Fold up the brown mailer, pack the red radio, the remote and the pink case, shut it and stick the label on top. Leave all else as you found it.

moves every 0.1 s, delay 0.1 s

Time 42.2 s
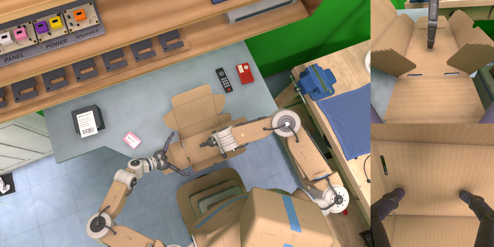C576 R535796305494599513407499464086t500448646i500550646e587705304 L501793291587537534536501407126t500602626i500398628e428740216

L515503505
Ri500506501 L508501502
hold
hold
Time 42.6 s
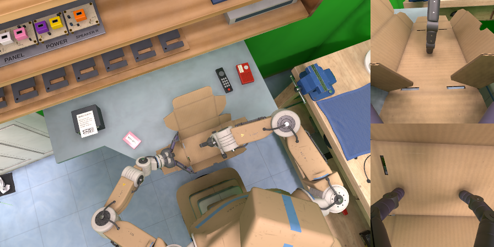C576 R535796305494599513407499464085t500448647i500550647e587704304 L507796293586537534537501407126t500602626i500397628e430743220

Lt500495504
hold
Ri500507500 Lt500500499i500501501
Rt500496499 Lt500495504i500515511
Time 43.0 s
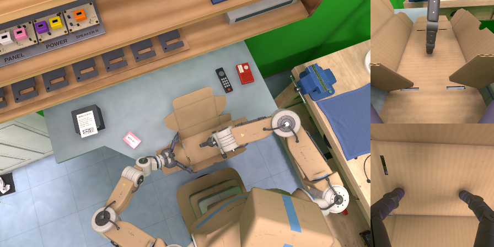C576 R535796305494599513407499464085t500448647i500550647e587704304 L507795293586537534537501407126t500599629i500397628e430743220

Ri500508500 Lt500485509i500529517
Lt500477513i500539520
hold
L503498499t500473511i500538509
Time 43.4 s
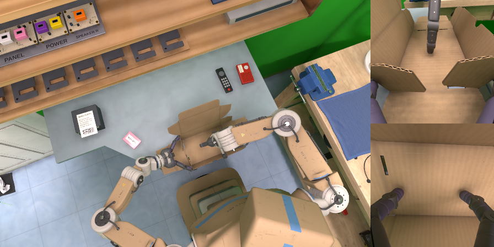C576 R535796305494599513407499464087t500447646i500551647e587705305 L507795293586537535537501407126t500584637i500419642e430743219

Lt500472511i500537507
Rt500498500 L504498499t500469511i500539506
L505497499t500470509i500540506
L505496500t500469508i500542506
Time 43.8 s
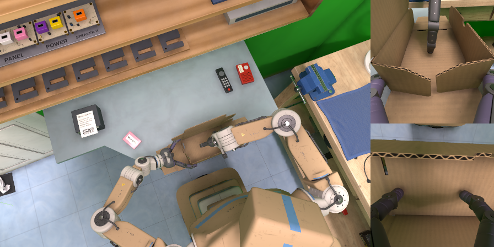C576 R535796305494599513407499463087t500447646i500551647e588705305 L506795293587537534536500407126t500575644i500429645e430742219

Ri500508500 L505496500
Rt500499501 L505495501
L505494502
hold
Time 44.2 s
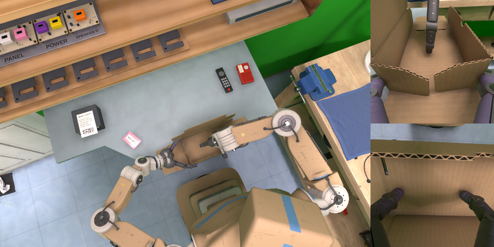C576 R535796305494599513407499463087t500447646i500551646e588705305 L506795293587537533536500407126t500573645i500427645e430742219

L505494502
hold
L504494502
Rt500500501
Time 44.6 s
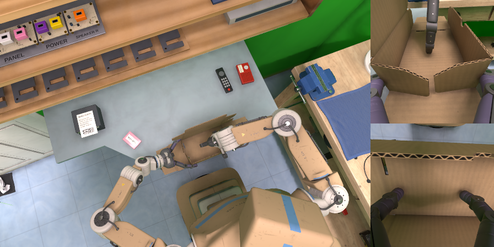C576 R535796305494599513407499463087t500447646i500551646e588704305 L507794293587537533536500407126t500573645i500427645e430742219

Rt500500501
Rt500501500
Rt500500499i500508501
hold
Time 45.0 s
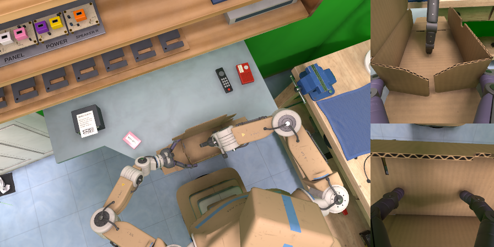C576 R535796305494599513407499464087t500448647i500551646e588704305 L507794293587537533536500407126t500573645i500427645e430742219

Ri500508501
L504495502
Rt500501501 L504498502t500471506i500546506
L504501502
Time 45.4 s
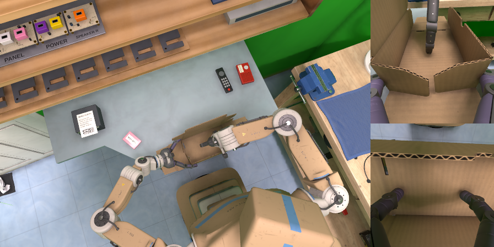C576 R535796305493599513407498463087t500448646i500551647e588704305 L507794293587537533536500407126t500573645i500427645e430742219

L504503501
L504504501
L504505501
Rt500501500 L504504501
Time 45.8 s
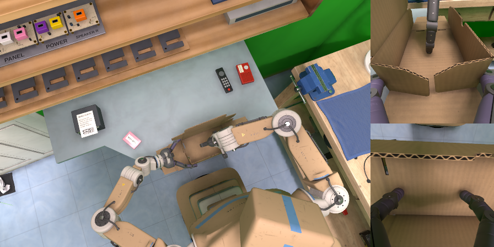C576 R535796305494599513407499464087t500448646i500551647e588704305 L507795293587536534536500407126t500574645i500427645e430743220

Ri500508500 Lt500469507i500548506
Rt500502500
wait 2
R501500498t500508500i500497500
R501492498t500512500i500490500 L504503501
R501482499i500490500
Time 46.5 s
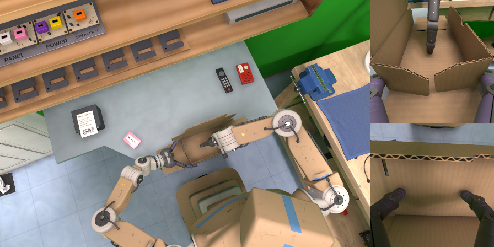C576 R535796305494599513407499463083t500452646i500552647e588705305 L507795293587536534536500407126t500574645i500427645e430743220

R503474499500501500500t500506500i500489500 L503502499500500501500
R506473500499502506500t500503500i500488500
R511475503498504512500t500504500i500488499e537487514
R517479506497505515500t500511500i500488500
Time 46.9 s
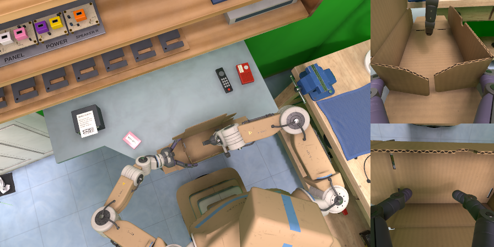C576 R537786306488599512406493466060t500461646i500537647e592699306 L507795294587537533536500407126t500573645i500427645e430742220

R522484507496505517500t500512500i500488500 L502502498
R525489509495506518500t500512500i500488500
R526494510495506516500t500512500i500488500
R526496510495505516500t500511500i500495500
